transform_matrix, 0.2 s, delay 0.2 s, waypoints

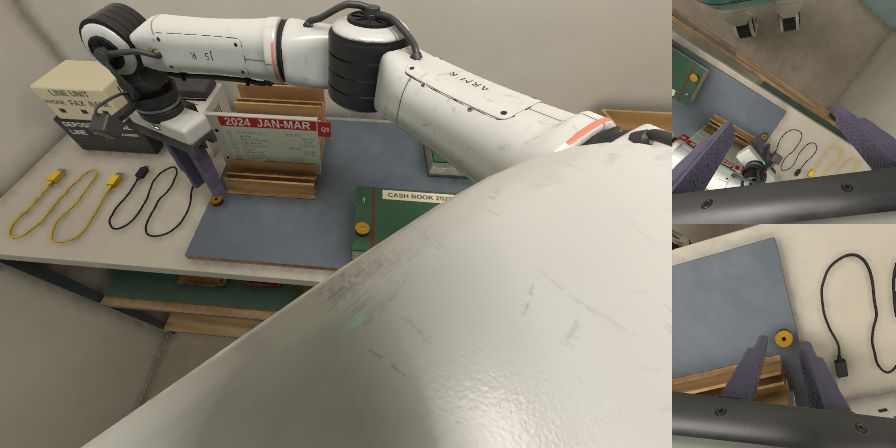R 577 -50 74, 0 0 -100, 90 44 0, 42. L 368 63 457, 0 0 -100, 0 100 0, 128. Base. Head -37 56. Camera 127 -42 474, 45 -33 -83, -60 -80 0
right matrix: -0.436 0.900 0.001 0.577 0.900 0.436 0.004 -0.050 0.003 0.003 -1.000 0.074; gripper: 0.042
left matrix: -1.000 -0.001 0.000 0.368 -0.001 1.000 -0.002 0.063 0.000 -0.002 -1.000 0.457; gripper: 0.128
base: 0.000 0.000 0.000
head: -0.639 0.978

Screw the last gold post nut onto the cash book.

right matrix: -0.434 0.901 0.001 0.578 0.901 0.434 0.004 -0.050 0.003 0.003 -1.000 0.042
